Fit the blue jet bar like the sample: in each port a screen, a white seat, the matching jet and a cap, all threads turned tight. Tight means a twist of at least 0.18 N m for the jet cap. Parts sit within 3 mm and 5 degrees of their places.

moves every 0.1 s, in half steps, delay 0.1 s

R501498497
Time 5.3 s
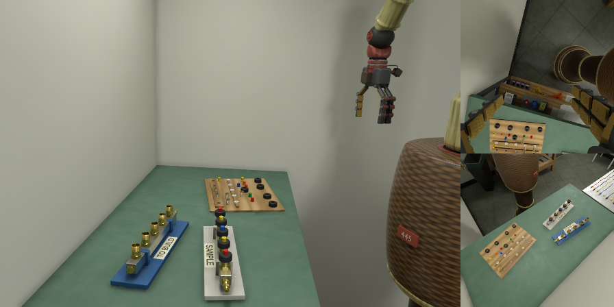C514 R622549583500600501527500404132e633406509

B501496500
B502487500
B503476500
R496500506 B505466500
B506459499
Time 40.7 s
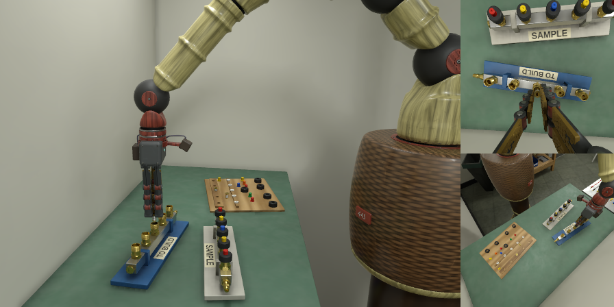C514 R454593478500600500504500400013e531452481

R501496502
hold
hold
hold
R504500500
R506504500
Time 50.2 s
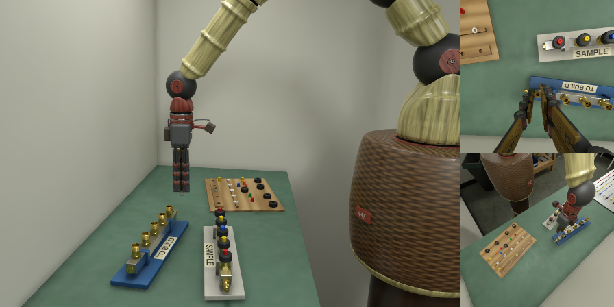C514 R466589510500600500503500400013e537443499

R464504428
R471510445
R486518467
R494518485
hold
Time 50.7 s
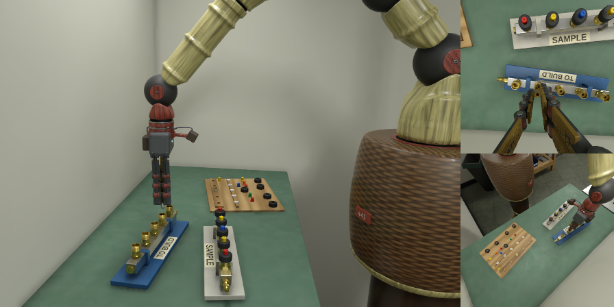C514 R457592493500600500503500400013e532449490

R502500499
hold
hold
hold
R504498500
R504502500
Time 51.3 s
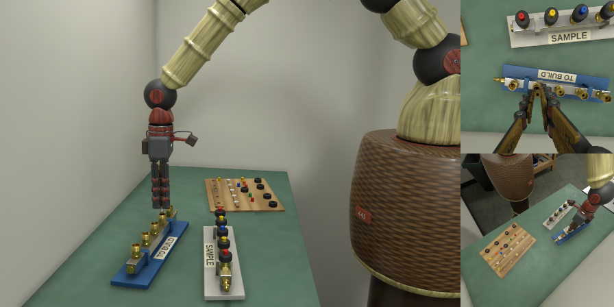C514 R456593492500600500503500400013e532450490

R504514500
R503522501
R502520499
R502510499
hold
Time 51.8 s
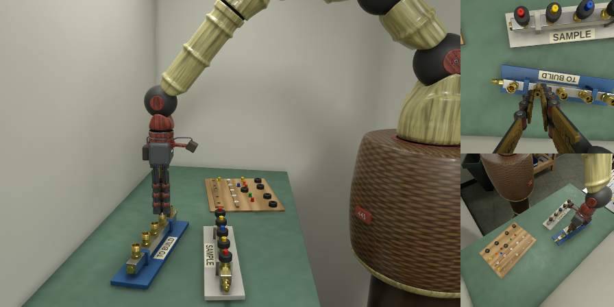C514 R456598493500600500503500400013e530454490

hold
hold
hold
R502496499500500500510
hold
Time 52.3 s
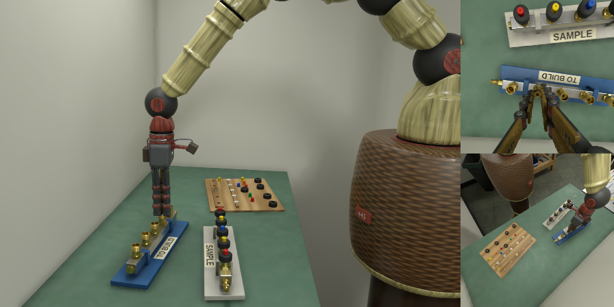C514 R457599493500600500503500400013e530454490

hold
hold
hold
hold
hold
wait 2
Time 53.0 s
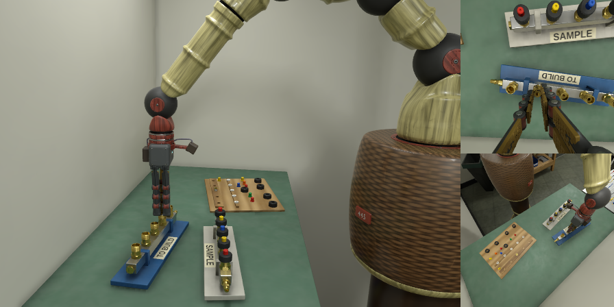C514 R457598493500600500503500400017e530454490

hold
hold
hold
R508484514
R516472534
R526474563
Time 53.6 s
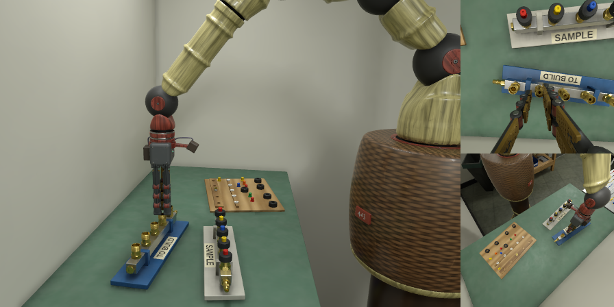C514 R457597495500600500503500400023e531453491

R533484586
R536494600
R535494602
R538498599502498499500
R537496597
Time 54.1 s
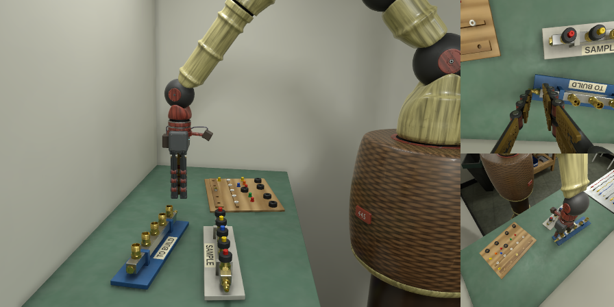C514 R466595520500600499503499400023e535448504

R538496599
R539496601
R538496599
R538496599
R538496599502498499500
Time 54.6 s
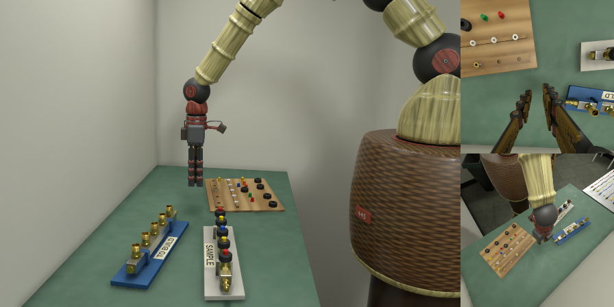C514 R475594547500600500503500400023e540447519

R538496599
R536500600
R535504598
R535518592
R532528584
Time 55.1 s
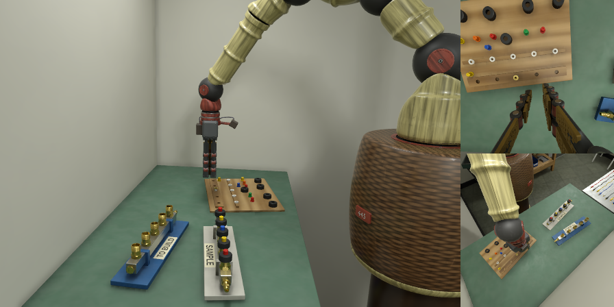C514 R485596575500600500504500400023e546450535

R525542561500498500500
R516546539
R510540515
R505526502
R504510498503500501500
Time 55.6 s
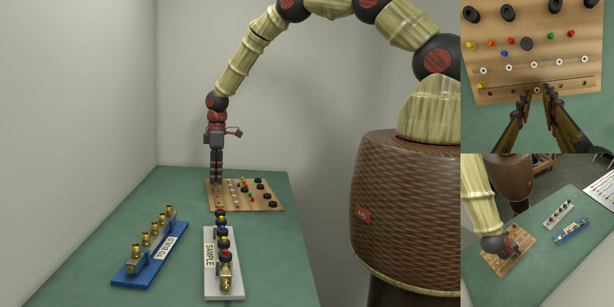C514 R489607587500600499505499400023e547460545

R504500498
R502496499
hold
hold
hold
R502504499
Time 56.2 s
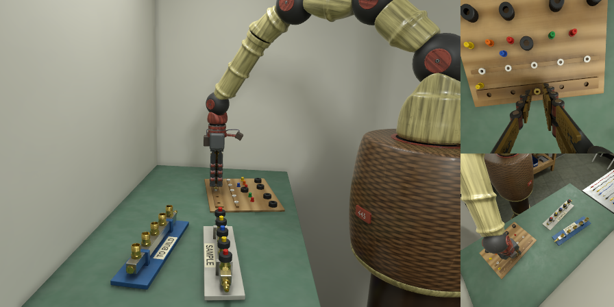C514 R489609587500600500505500400023e546462545

R504514498
R504516498
R504510498
R504502498
R504498498
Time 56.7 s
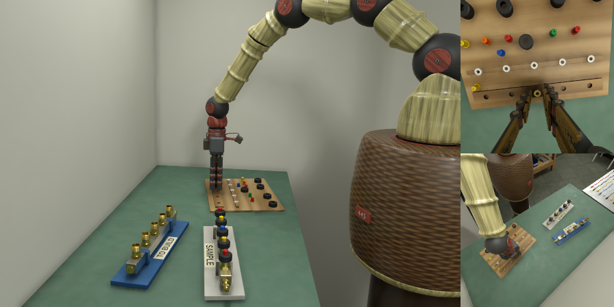C514 R489612587500600500505500400023e546464546

hold
R502496499500500500487
hold
hold
hold
hold
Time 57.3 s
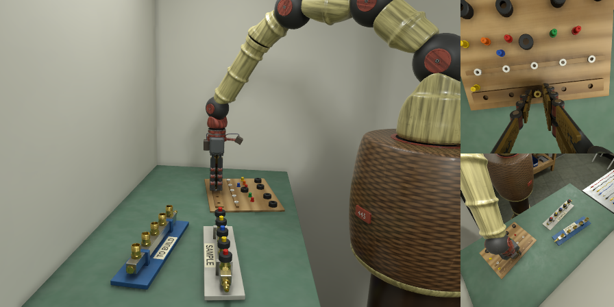C514 R489612588500600500505500400021e546465546

hold
hold
hold
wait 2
R500472496
R499446487
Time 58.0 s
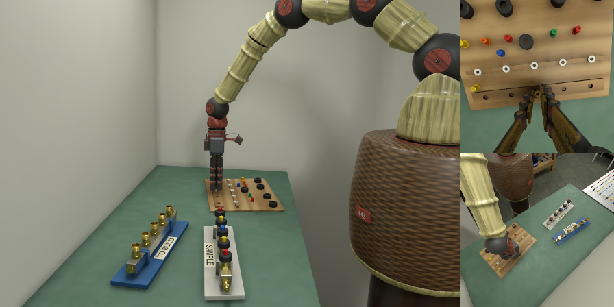C514 R489612588500600500505500400013e546465546

R492422471
R486416450
R473424429
R467444412
R465462402
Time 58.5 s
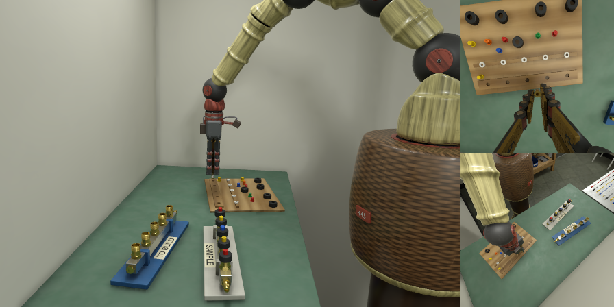C514 R485595577500600500505500400013e547450537

R464472400
R463480398
R464488396
R464492396
R462496397
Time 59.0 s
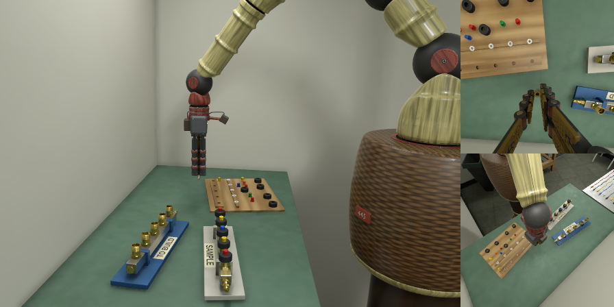C514 R475589550500600500505500400013e543444521

R462496397
R462496397
R463496398
R467498403
R473504418
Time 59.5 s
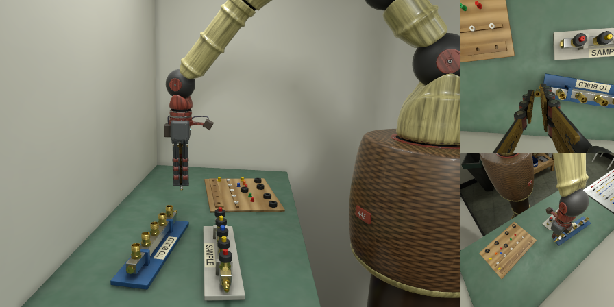C514 R464588522500600500505500400013e537445506

R478512435
R488518460
R495518483501502502500
R502512495
hold
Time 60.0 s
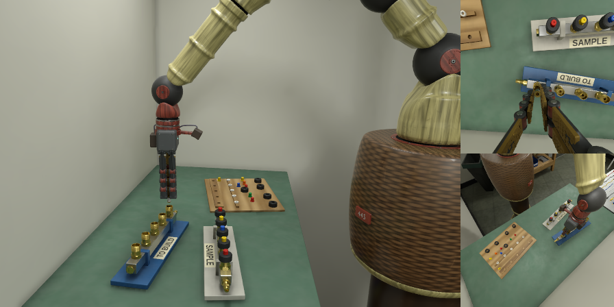C514 R459593507500600501505501400013e533449498

R504494498498500501500
hold
hold
hold
R503500501
R501502502
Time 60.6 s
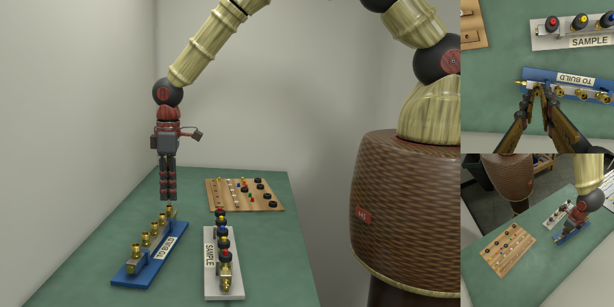C514 R459593507500600500504500400013e533450498

R503514501
R502522499
R504522498
R502510499
R504500498
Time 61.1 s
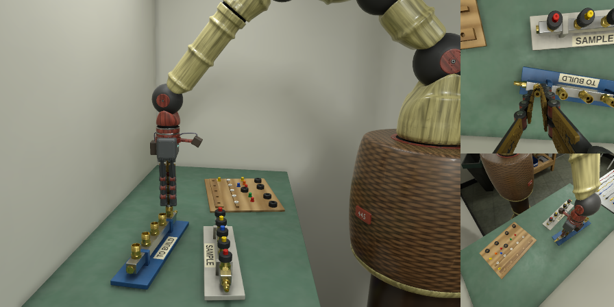C514 R458598508500600500504500400013e531453498

hold
hold
hold
R502498499500500500510
Re488504496
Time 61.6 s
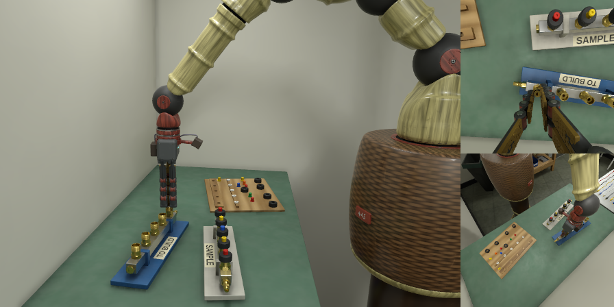C514 R459599508500600500504500400013e531453498

hold
hold
hold
hold
hold
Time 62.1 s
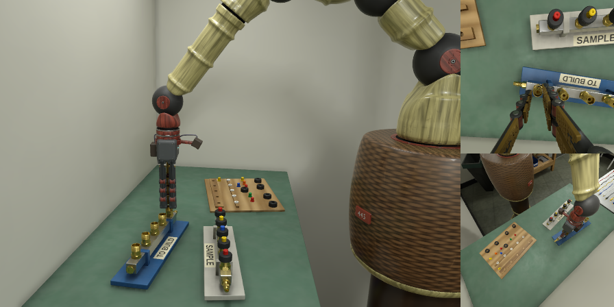C514 R459599508500600500504500400023e531453498

hold
R511482511
R524472527500502500497
R540474551500518500500
R552484570500536500500
R558492580500546500500
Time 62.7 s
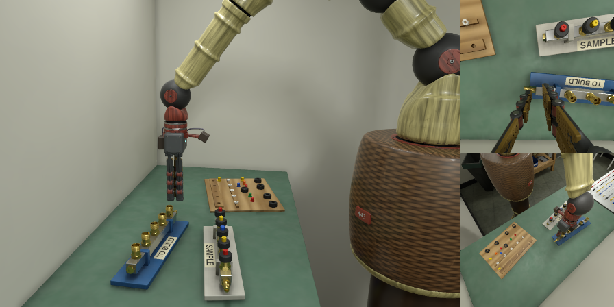C514 R464595516500600500495500400022e534449502

R561496581502548499500
R559496582502548499500
R561496581502548499500
R561496581502548499500
R561496581502546499500
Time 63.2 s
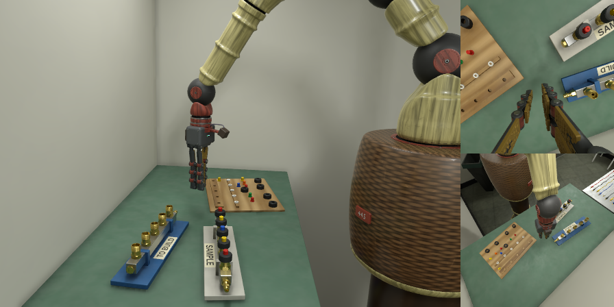C514 R480595539499600500452499412020e542444515

R561496581501546497500
R561498581501548497500
R559502582502548499500
R558508580500548500500
R556518574500548500500
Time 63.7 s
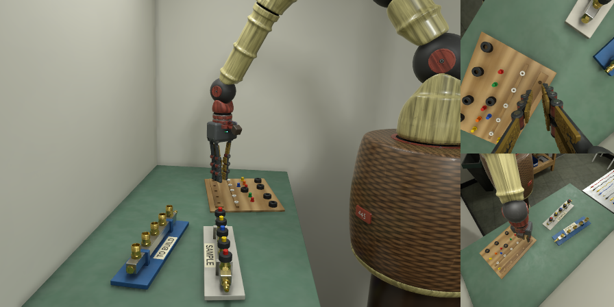C514 R496595562500600500419500442020e549442529

R550530566502548499500
R536540546502546499500
R522544528502544499500
R512536513502536499500
R507526501502526499500
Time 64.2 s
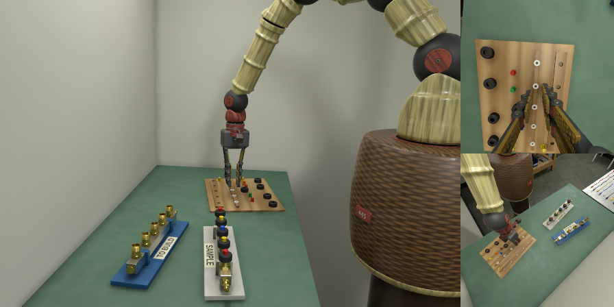C514 R505606576500600499402500482020e553449540

R504510498503514501500
hold
hold
hold
hold
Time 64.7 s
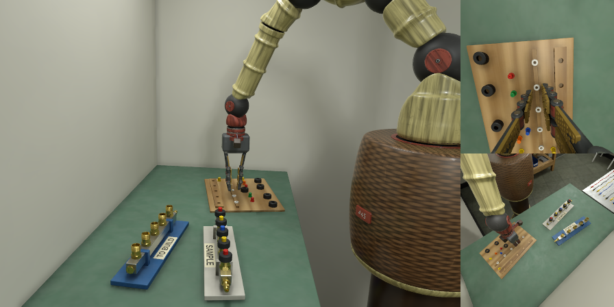C514 R505608576500600500400500490020e552451541

R504508490
R506520483
R507526484
R502526495
R504522498
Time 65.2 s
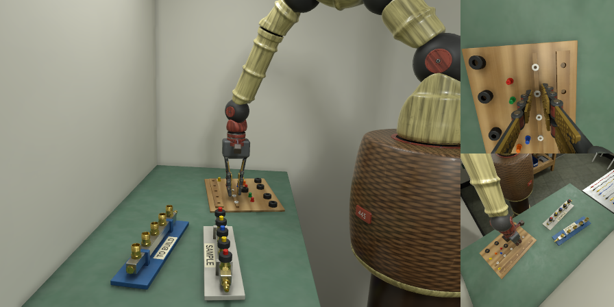C514 R506613573500600500400500490020e551454541

R504514498
R502502499
hold
hold
R504498498500500500492
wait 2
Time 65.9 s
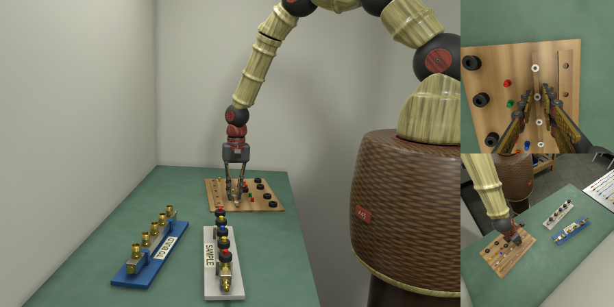C514 R506616573500600500400500490020e550457542

hold
hold
hold
R501496497
hold
hold
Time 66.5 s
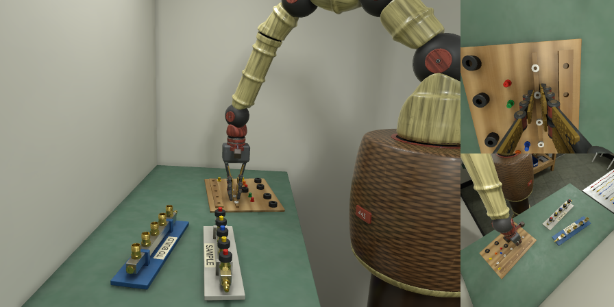C514 R506616573500600500400500490012e550457542

hold
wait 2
R502482499
R502470499500494500508
R502472499500460500500
R504486498500422500500
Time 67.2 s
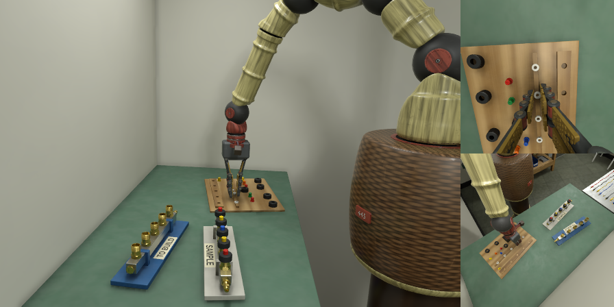C514 R506613573500600500401500485012e550455541

R504492498500404500500
R502492499500402500500
R502492499500402500500
R502490499498400501500
R502490499498400501500
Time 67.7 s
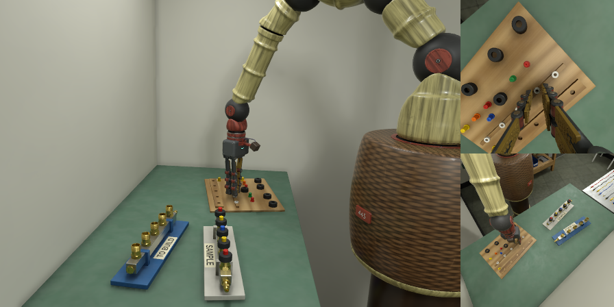C514 R506612573500600500450500414020e551453541

R502490499500402500500
R502490499500402500500
R501490497501402502500
R502490499501402502500
R504490498500400500500
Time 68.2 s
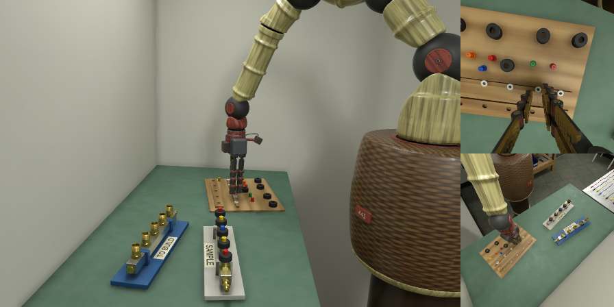C514 R506610573500600500539500408020e551452540

R504492498500400500500
R504492498500402500500
R504492498500402500500
R501492497500406500500
R501496497500424500500
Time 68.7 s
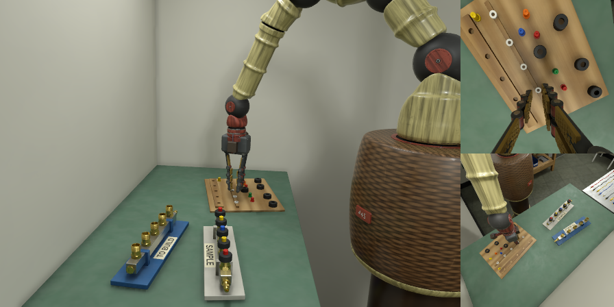C514 R506608573500600500597500475020e552451540

R502498499500444500500
R504498498500470500500
hold
hold
R502496499
hold
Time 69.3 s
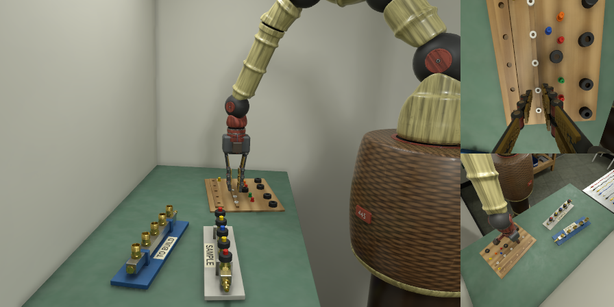C514 R506609573500600500600500510020e552451540

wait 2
R503506497500498500500
R505518496500496500500
R505522496500496500500
R502520499501496502500
R502514499
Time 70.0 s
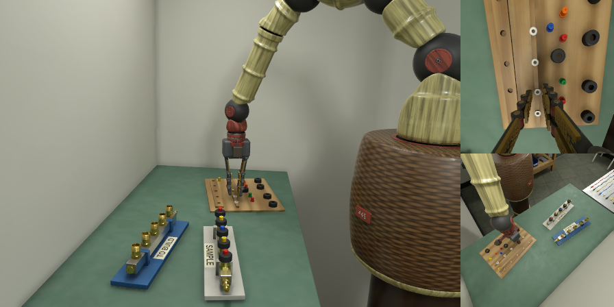C514 R506613573501600500599499512020e551454540

R504508498
R504502498
hold
R501496497500500500490
R501496497
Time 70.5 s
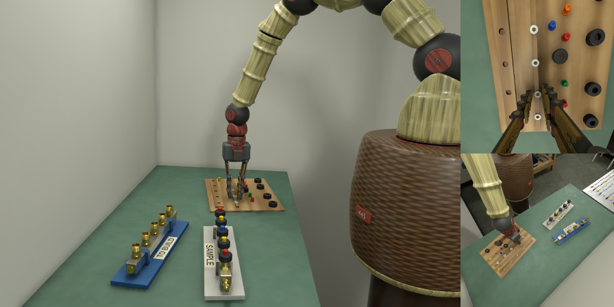C514 R506615573500600500599500513020e550456541

hold
hold
hold
hold
hold
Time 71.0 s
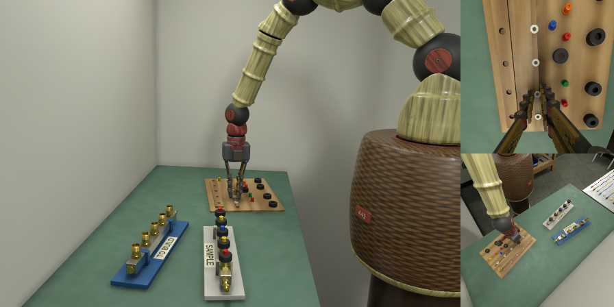C514 R506615573500600500599500513012e550456541

hold
hold
hold
R500472496
R497444488
R488422470500494500500
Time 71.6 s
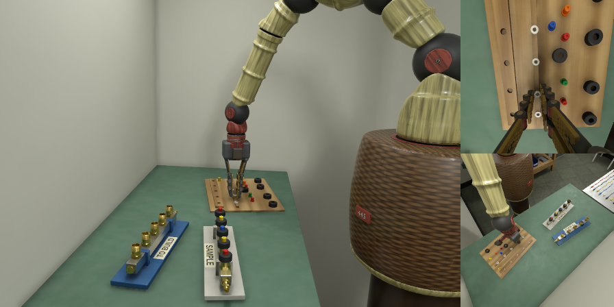C514 R506612572500600500599500513012e550454540

R481418447500488500500
R468430427500486500500
R461448410497486499500
R456464403497486499500
R453474400500484500500
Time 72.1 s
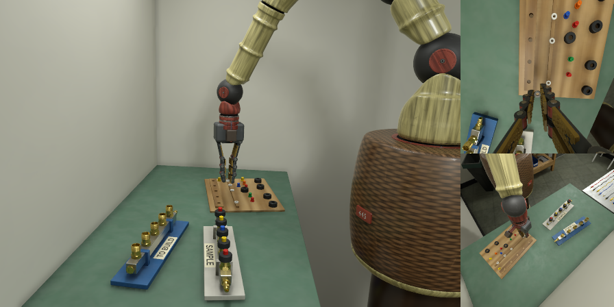C514 R498595555500600500597500523012e551440528

R456484397500484500500
R458490396498486501500
R458496396498486501500
R456498397498486501500
R454498398498486501500
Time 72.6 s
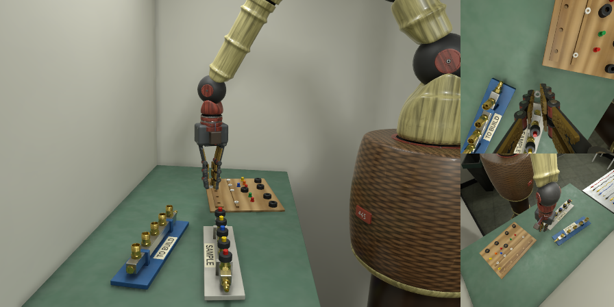C514 R486592527500600501593499537012e546438511

R452496398498486501500
R454496398498484501500
R456498397498484501500
R456496397498486501500
R456496397498486501500
